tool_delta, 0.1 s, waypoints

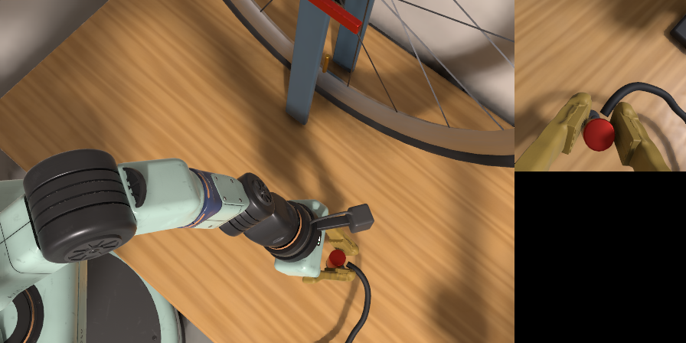R 113 787 149, 58 81 -11, -19 0 -98, 17. Camera 1320, 0 94 33, 100 0 0

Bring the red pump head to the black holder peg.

R506500510500500499483
